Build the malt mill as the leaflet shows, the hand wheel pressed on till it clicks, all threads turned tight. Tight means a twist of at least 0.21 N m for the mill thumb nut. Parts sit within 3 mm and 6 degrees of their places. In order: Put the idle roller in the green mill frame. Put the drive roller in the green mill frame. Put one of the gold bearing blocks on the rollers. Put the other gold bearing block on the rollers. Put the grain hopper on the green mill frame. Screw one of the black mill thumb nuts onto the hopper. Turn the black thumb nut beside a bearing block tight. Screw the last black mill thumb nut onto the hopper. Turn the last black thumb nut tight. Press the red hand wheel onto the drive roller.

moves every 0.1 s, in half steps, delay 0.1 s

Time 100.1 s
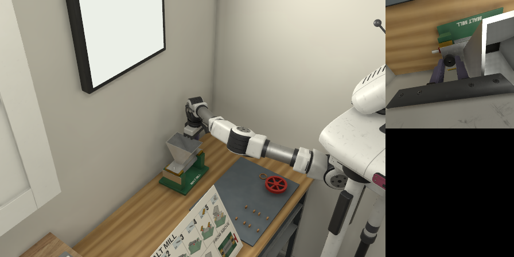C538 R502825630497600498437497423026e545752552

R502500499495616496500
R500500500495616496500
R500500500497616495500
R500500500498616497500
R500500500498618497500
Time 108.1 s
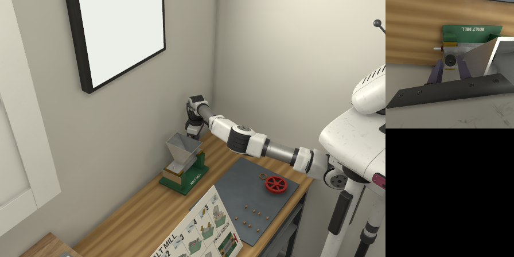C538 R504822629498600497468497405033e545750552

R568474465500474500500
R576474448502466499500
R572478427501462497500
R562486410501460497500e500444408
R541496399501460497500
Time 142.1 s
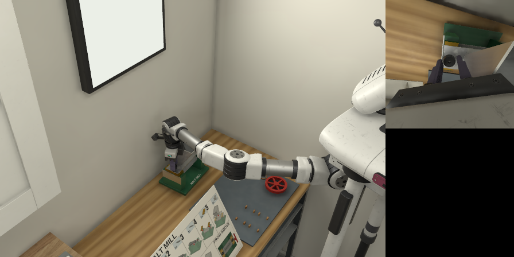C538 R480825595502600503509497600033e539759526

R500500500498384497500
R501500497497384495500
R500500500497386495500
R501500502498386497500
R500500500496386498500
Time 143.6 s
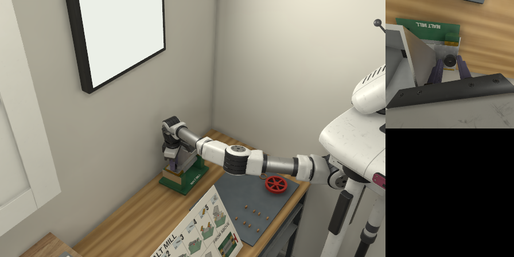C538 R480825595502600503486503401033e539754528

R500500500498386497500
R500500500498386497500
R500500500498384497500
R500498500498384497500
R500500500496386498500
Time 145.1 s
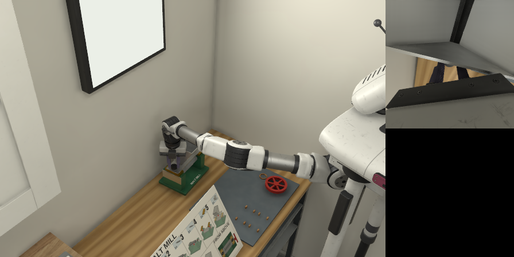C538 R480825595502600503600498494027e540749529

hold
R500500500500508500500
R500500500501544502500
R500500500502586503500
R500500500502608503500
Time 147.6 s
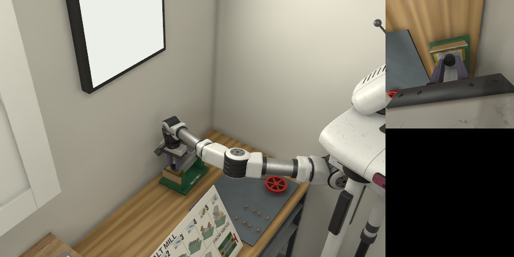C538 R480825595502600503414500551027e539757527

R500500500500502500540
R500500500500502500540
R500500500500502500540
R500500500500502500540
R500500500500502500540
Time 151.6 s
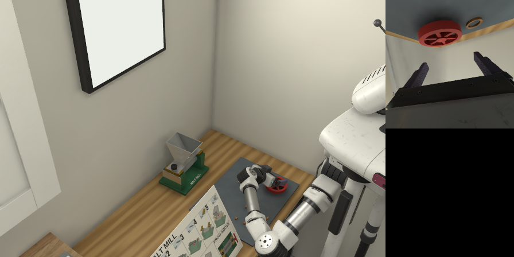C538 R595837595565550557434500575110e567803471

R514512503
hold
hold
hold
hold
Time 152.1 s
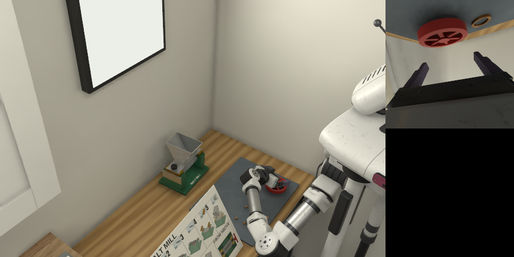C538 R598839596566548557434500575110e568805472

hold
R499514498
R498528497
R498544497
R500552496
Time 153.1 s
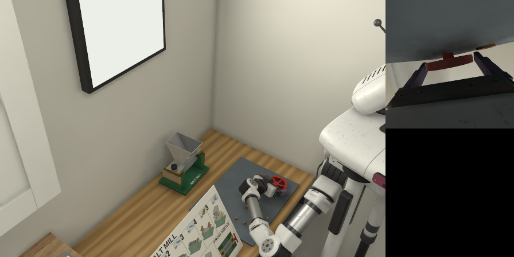C538 R597853595566548557434500575110e572810473

R500502500
hold
hold
R500500500500500500460
R500500500500500500460
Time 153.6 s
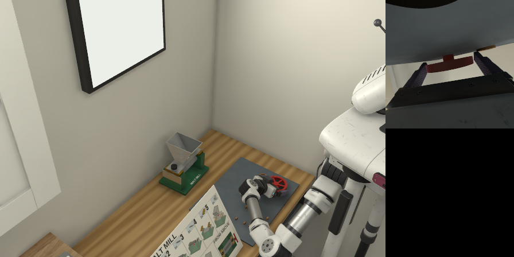C538 R597853595566548558434500575110e572811473

R500500500500500500460
R500500500500500500460
R500500500500500500490
R500500500500500500490
R498492501498500501490
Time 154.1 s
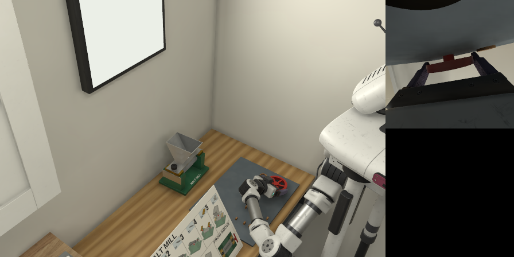C538 R597853595566548558434500575098e572811473

R497478502
R491466508496498505500
R482460516491496512500
R472458527487494520500
R464460537483492525500e435442543
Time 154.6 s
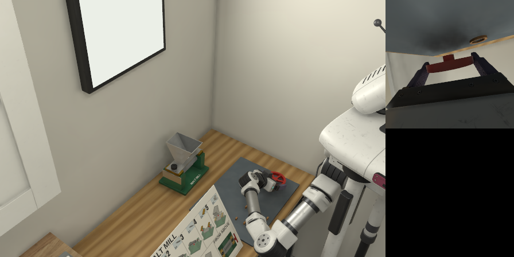C538 R594846597562555556433499574098e567806474

R458464547480490529500
R454468554480488529500
R450474559478488530500
R446480561478490530500
R446484564478490530500
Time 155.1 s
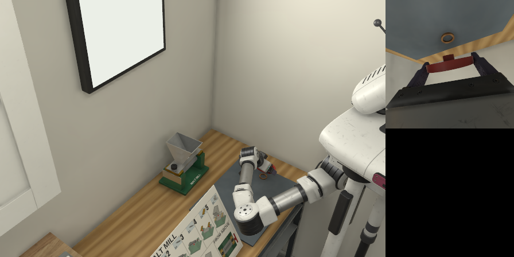C538 R583838610540578548427495568098e549788490

R441488565477488528500
R438492564476488529500
R437494562476490529500
R437498562476490529500e492450609
R435500562476490526500e502460609
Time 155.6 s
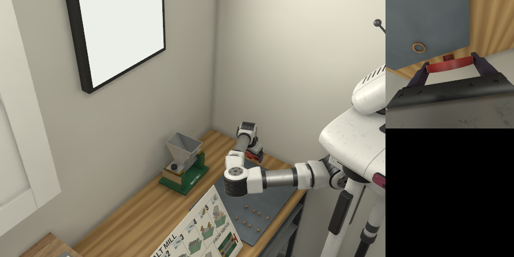C538 R567835627514594532423490563098e539771518

R433504558475490527500
R429504553475490527500
R427506550475488527500
R424508545475488527500
R421510540472490527500
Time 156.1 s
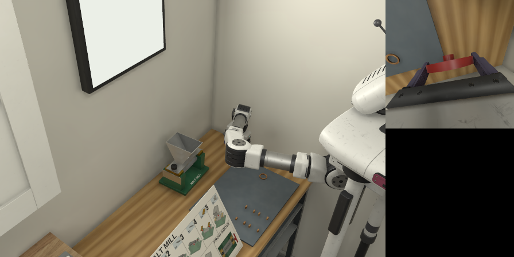C538 R549836641489599510420486558098e542762546

R418510532472490527500
R418510523474490526500
R417510514474490526500
R422510503473492524500
R430506494475492520500
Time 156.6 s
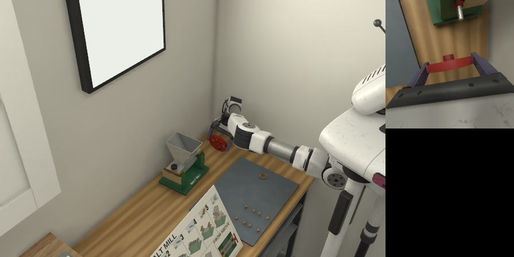C538 R529838648468594484418482554098e552760569

R439504486480494517500
R447502479484494512500
R461502479489496509500
R477502481
R490502487
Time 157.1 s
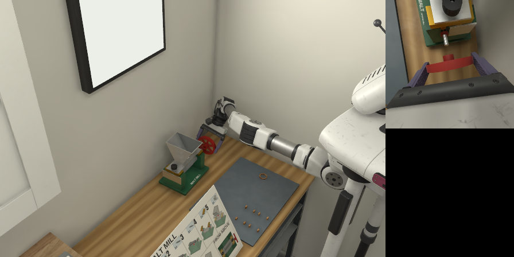C538 R516839645459586469417480552098e560764579

hold
hold
hold
hold
hold
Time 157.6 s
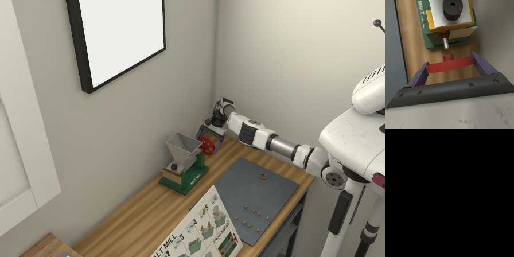C538 R515839643459586469417480552098e559764578

R495498491
R489496486502500499500
R487496482
R489498483
R488500481
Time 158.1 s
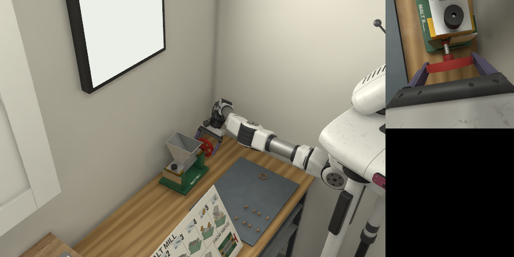C538 R513839641460586470417480552098e557763575

R486500478
R486500478
R486500478
R491500485
R494500490
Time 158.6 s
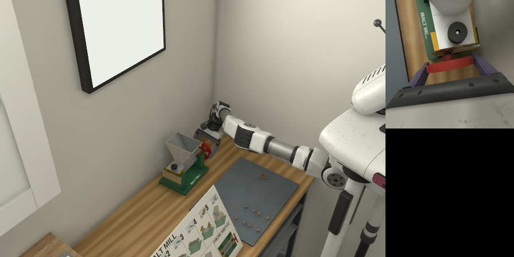C538 R510839636459586470417480553098e553761570

R495500491
hold
R498500497
R501500502
R503500505
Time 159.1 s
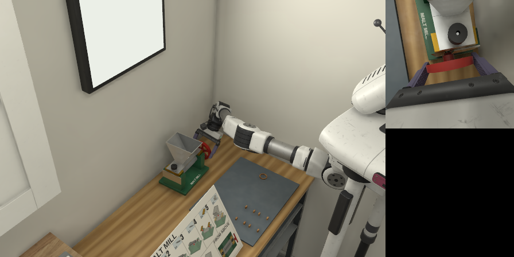C538 R510839636459586470418480553098e553761569

R504500507
R504500507
hold
hold
hold
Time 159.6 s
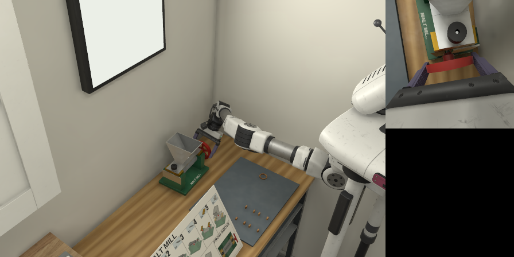C538 R510839636459586469417480552098e554762571

R503502505500500500512
hold
hold
hold
hold
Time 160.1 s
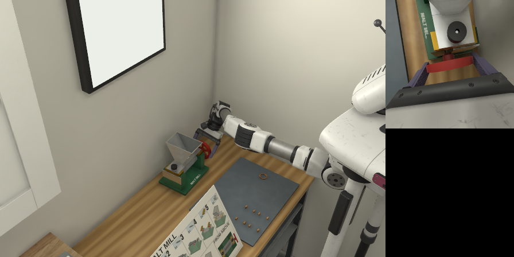C538 R510839636459586469417480552102e554762571

R501500502
R500496500
R504488502
R511478507
R517464513
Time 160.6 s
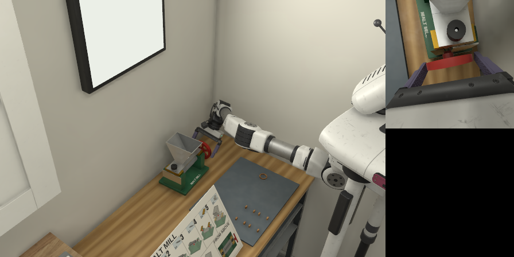C538 R511838637459586469417480552110e554761571

R518454514
R518446514
R515444512
R511452510
R508464505
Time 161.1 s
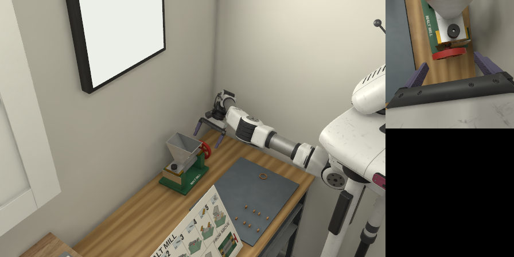C538 R515825640459586469417479552110e555755572

R505476504
R501484502
hold
R502498499
hold
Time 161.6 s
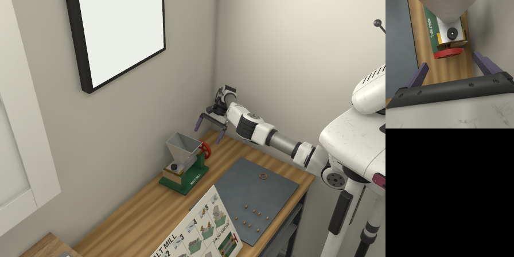C538 R516820641459586469417480552110e555751572

R500500500
hold
hold
hold
hold
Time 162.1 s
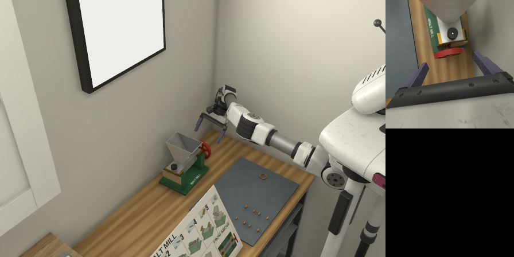C538 R516820641459586469417480552110e555751572

hold
hold
hold
hold
hold
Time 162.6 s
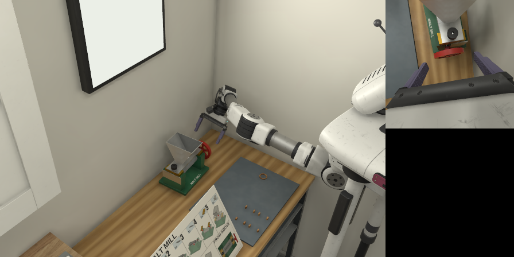C538 R516820641459586469417480552110e555751572

hold
hold
hold
hold
hold
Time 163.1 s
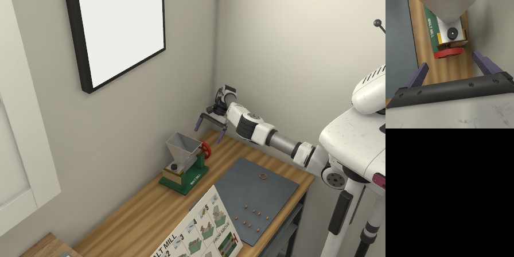C538 R516820641459586469417480552110e555751572

hold
hold
hold
hold
hold
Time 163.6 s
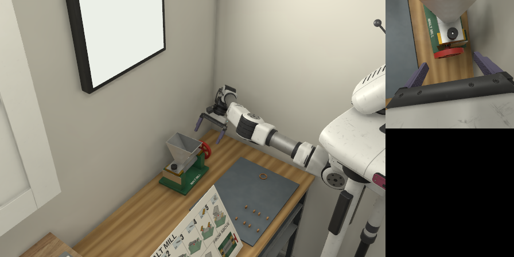C538 R516820641459586469417480552110e555751572

done
